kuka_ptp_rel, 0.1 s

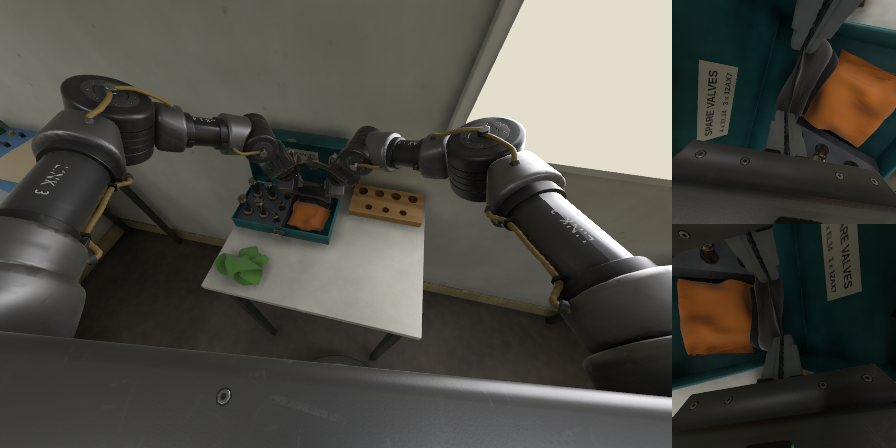R joints 83 -5 -114 59 -37 -14 61, 683 81 112, 48 31 -82, 86 -3 50, 3. L joints 90 21 -121 81 -40 -18 56, 687 177 111, 49 -10 -86, -87 2 -50, 3. Torso joints 830. Base. Head 5 55. Camera 123 7 695, 57 5 -82, 9 -100 0

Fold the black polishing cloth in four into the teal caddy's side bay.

R: PTP_REL {A1 -0.10, A2 0.20, A3 0.60, A4 0.84, A5 -0.85, A6 0.00, A7 0.93}
R: GRIP(0.0)
L: PTP_REL {A1 0.11, A2 0.13, A3 0.01, A4 0.45, A5 -0.87, A6 0.69, A7 -0.08}
L: GRIP(0.0)
